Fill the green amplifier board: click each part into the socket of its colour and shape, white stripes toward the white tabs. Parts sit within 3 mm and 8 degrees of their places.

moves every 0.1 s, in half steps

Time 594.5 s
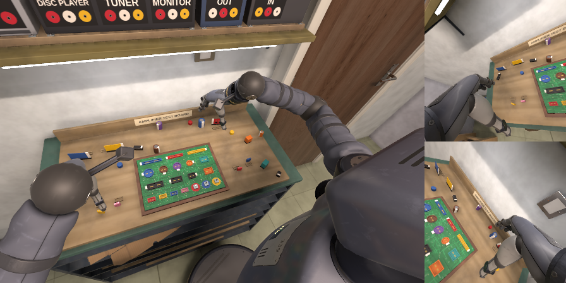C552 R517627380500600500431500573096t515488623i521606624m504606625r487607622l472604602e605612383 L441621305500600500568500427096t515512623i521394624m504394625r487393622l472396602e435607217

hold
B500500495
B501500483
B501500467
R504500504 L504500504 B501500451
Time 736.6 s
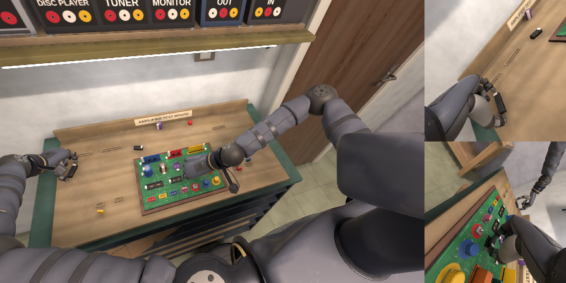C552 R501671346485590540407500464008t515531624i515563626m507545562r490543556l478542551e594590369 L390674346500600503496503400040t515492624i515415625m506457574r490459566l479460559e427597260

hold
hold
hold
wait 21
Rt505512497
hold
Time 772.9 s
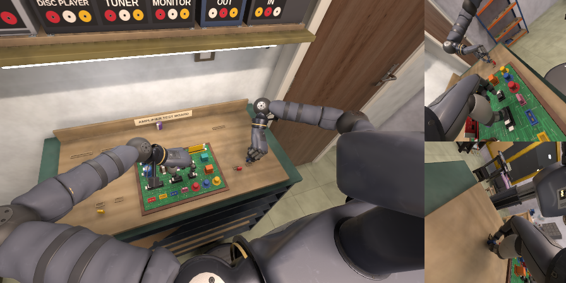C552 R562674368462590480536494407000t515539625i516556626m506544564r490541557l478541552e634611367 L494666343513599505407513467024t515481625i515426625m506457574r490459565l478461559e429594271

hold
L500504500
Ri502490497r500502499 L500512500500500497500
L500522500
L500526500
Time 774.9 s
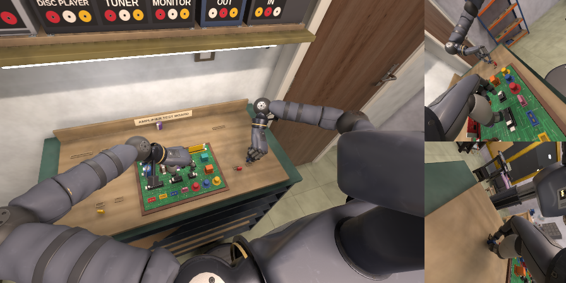C552 R562673368462590479536494407000t515539625i517556626m506545563r490543556l478542551e634611367 L494664343513599505407514466025t515481624i515426625m506457574r490460566l478461559e428593271

R493456496e500476506 L491462517503500503500t501494499i501507499m500500498r500500498l501500499
R472440485 L480456540507500504500t500499500i500502500m499500500r499500500l501500500
R449440471 L468462563510500507500t500495499i500505499m500500499r500500499l500500499e508480526
R425454460500502500500 L460472578512500510500t500501500i499500500m500500501r500500501l500500501
R411472454e437494512 L457484583514500512500t500501501i500499501
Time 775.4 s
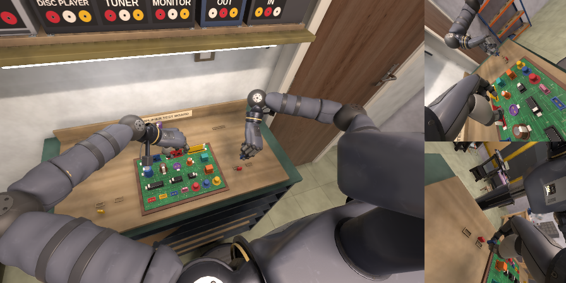C552 R549659361462591480535494407000t515539625i517556626m506545563r490543556l478542551e629606369 L486654358507599513406511467018t515477624i515430625m506457573r490460565l479461559e430589275

R407486450e427496510 L456494585515500510500i500497501
R406494448500502500500e423502506 L454498586515498510500
R407498447e422506501 L456500585517498512500
R408500449499502501500e421506497 L456500585517498512500
R407500450499504501500e420504493 L456502585515498510500
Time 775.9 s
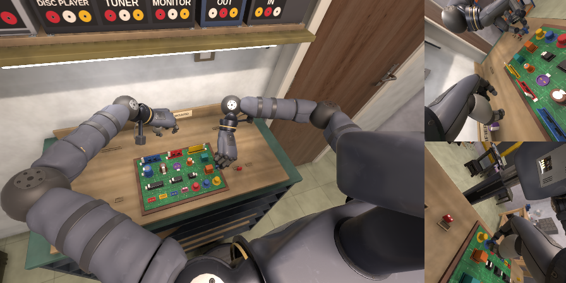C552 R523658347463591480534493406000t515539625i517556626m506545563r490543556l478542551e608606370 L474653382497596527406506467021t515479625i515428626m506457574r490460566l479461560e435591288

R407500450 L456506585514498512500
R407500447 L456510585515498513500
R407502447501502501500e415506476 L459516582517498512500e536522554
R407508450t503510497i501489496e412502470 L465526568514498509500e535524547
R411514451500502500500e414506463 L474534551510498507500
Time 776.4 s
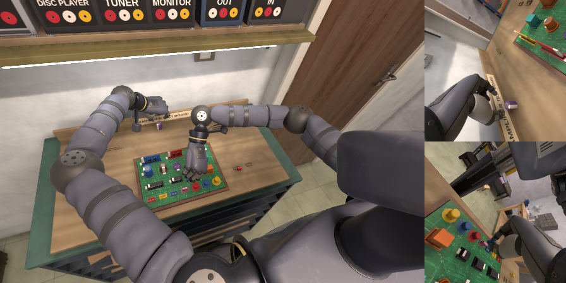C552 R498659333462591481532494406000t516539625i516556626m506545563r490543556l478542551e584608364 L463658404487592538406501466021t515479625i515428626m506457574r490460566l479461560e444597302

R425524458e426512462 L485536531
R442532467501502501500 L494528511504500502500
R467534482 L500518503
R488530492 L500508500
R499520499
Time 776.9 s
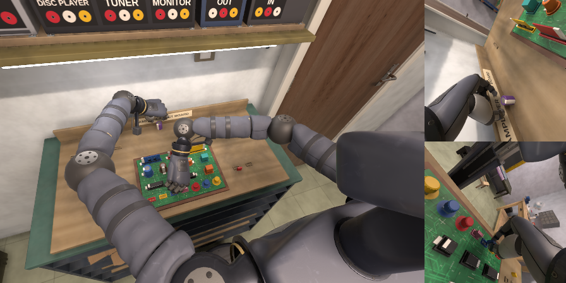C552 R487667327462591482531494405000t516538625i516555626m506545563r490543556l478542551e571612356 L461664406486591540406501466021t515479625i515428626m506457574r490460566l479461560e447601306

R501510501
hold
hold
hold
hold
R501500499503494500500 L504518499
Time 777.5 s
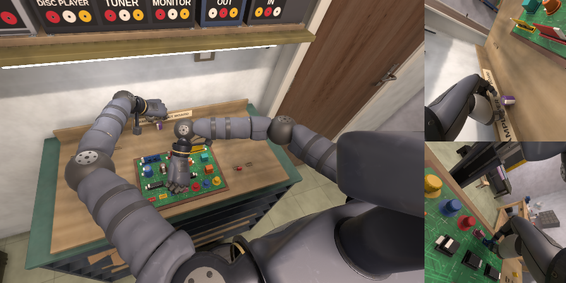C552 R487668327462591482531494405000t516538625i516555626m506545563r490543556l478542551e571613356 L461664406486591540406501466021t515479625i515428626m506457574r490460566l479461560e447601306

R501502499504488499500t501510497 L506534500500502500500
R500504497506484497500 L504532499
R500506497507486499500 L501522499
R501510499504492499500e492510491 L500510500
R501514499e497520491
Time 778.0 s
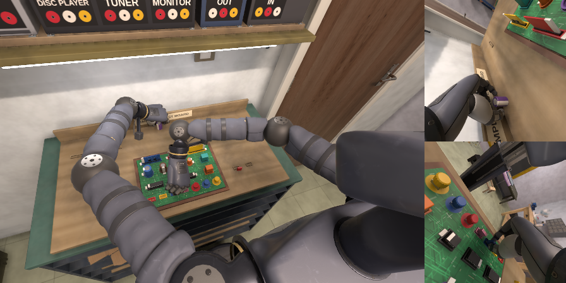C552 R487670327465592482541498409000t516538625i516555626m506545563r490543556l478542551e567613354 L461670406487591540406501467021t515479625i515428626m506457574r490460566l479461560e449606306

R501512499
hold
hold
hold
hold
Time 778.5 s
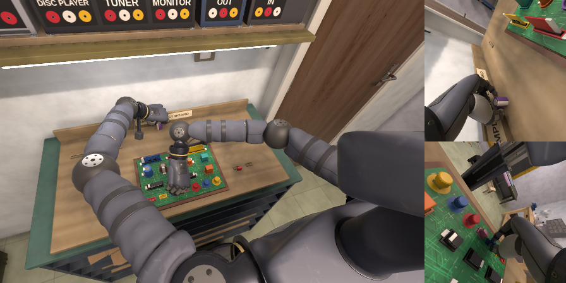C552 R487670327465592482541498409000t516538625i516555626m506545563r490543556l478542551e567614353 L462670406487591540406501467021t515479625i515428626m506457574r490460566l479461560e449606306

R499502499497504506500
R500500497495508510500 L500500500
R500498497494510511500
R499498496493508510500
R499500496496506507500
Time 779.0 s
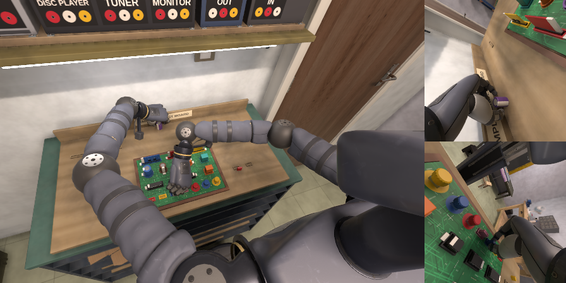C552 R487670327457588480535496407000t516538625i516555626m506545563r490543556l478542551e572617356 L462670407487591540406501467021t515479625i515428626m506457574r490460566l479461560e449606306

R500504497
Rt500511497i502491497
R499502499
hold
hold
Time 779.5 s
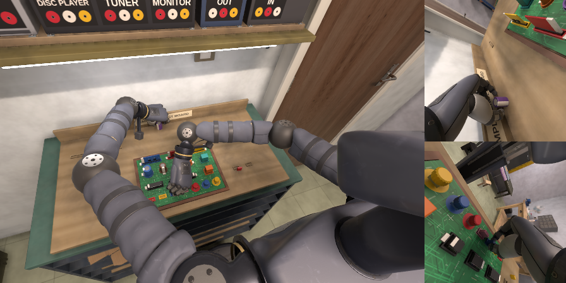C552 R487670327456588481535497406000t516538625i517555626m506545563r490543556l478542551e573618356 L462670407487591540406501467021t515479625i515428626m506457574r490460566l479461560e449606306

R497502497500500497500
R496500496502502493500
R495500494500502492500
R495500494500502492500
R496502493
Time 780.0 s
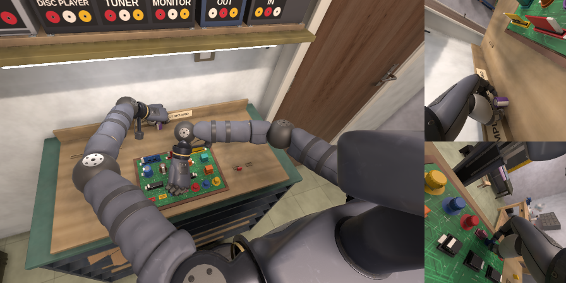C552 R487670327461590482533495406000t516538625i517555626m506545563r490543556l478542551e571617355 L462670407487591540406500467021t515479625i515428626m506457574r490460566l479461560e449606306

hold
R497504494
hold
hold
R496500493
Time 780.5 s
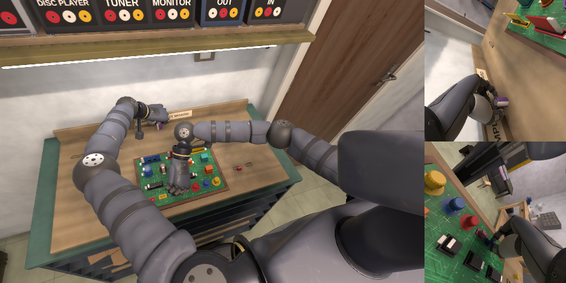C552 R487670326461590482533496406000t516538625i517555626m506545563r490543556l478542551e571617355 L462670407487591540406500467021t515479625i515428626m506457574r490460566l479461560e449606307

R495498491500496500500
R495502491
hold
R496504493
hold
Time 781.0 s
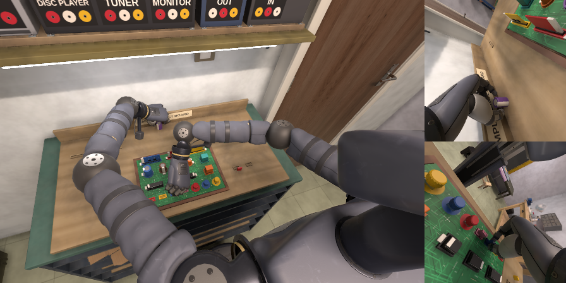C552 R487670326461590482534496406000t517537625i517554626m506545563r490543556l478542551e570616355 L462670407486591540406500467021t515479625i515428626m506457574r490460566l479461560e449606307

hold
R497502497
R500502500
R500502500
hold
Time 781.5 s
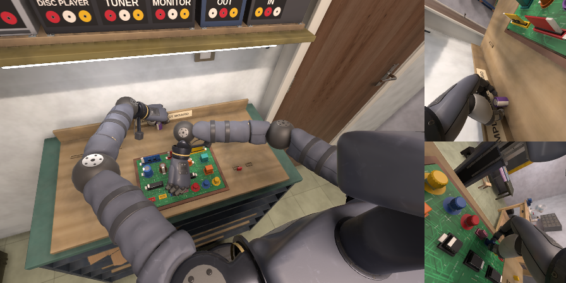C552 R487670327461590481535496406000t516538625i517555626m506545563r490543556l478542551e570617355 L462670406487591540406501467021t515479625i515428626m506457574r490460566l479461560e449606306

hold
Rt500509497i500494498
Rt500503499i500498499
Rt500499500i500501500
Rt500498500i500502500
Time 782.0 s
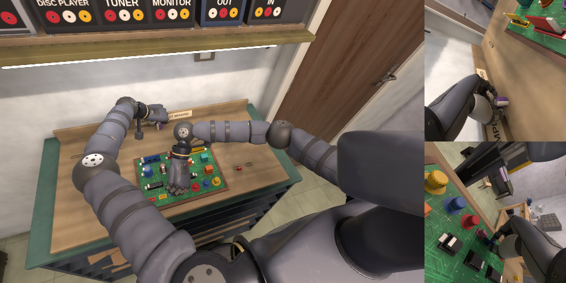C552 R487670327461590481535496406000t516536625i517556626m506545563r490543556l478542551e570617355 L462670406487591540406501467021t515479625i515428626m506457574r490460566l479461560e449606306

Rt500497500i500503500
Rt500496500i500504500
Rt499495500i499504500m500498503r500498504l501498502
Rt499497499m500497505l500499503
Rt499500499m500499507r500498507l501498506
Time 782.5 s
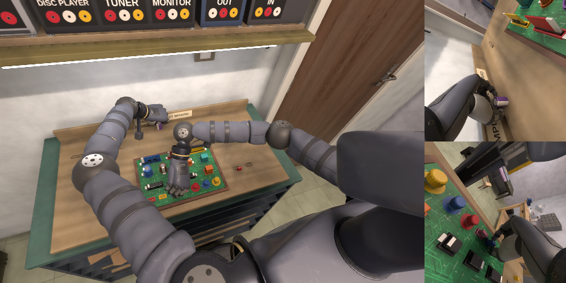C552 R486670326461590481535495406005t515531625i516561626m506542567r490541559l478540554e570617355 L462670406487591540406501467021t515479625i515428626m506457574r490460566l479461560e449606306

Rr500500504l500500504
Rm500500503r500500502l500500502
R500498500m500500502r500500502l500500502
R501494501m500500502
R501480501m500500502r500500502
